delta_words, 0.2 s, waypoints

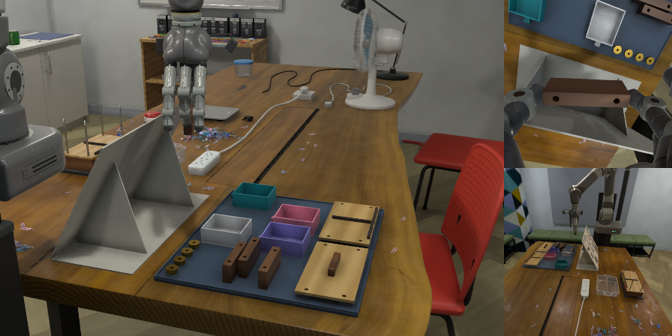R -130 318 1200, 1 100 0, -5 0 -100, 94, tips 0 -62 176, 30 94 176, 0 56 178, -30 97 176. Base. Camera 609, 0 35 94, 100 0 0

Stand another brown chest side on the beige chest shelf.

R left 10 up 32 away 43 ccw 4 tipleft 1 close 15t500514500i500500500m500480498r500499501 B500500500
